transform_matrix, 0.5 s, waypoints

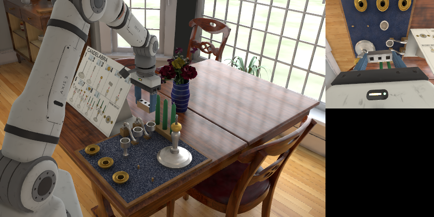R 477 370 228, 0 0 -100, -34 94 0, 67. Base. Camera 109 -573 787, 37 79 -49, 91 -41 3
matrix: -0.942 -0.335 0.000 0.477 -0.335 0.942 0.003 0.370 -0.001 0.003 -1.000 0.228; gripper: 0.067
base: 0.000 0.000 0.000

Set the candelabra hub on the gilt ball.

matrix: -0.964 -0.265 0.004 0.567 -0.265 0.964 0.002 0.293 -0.005 0.000 -1.000 0.248; gripper: 0.058
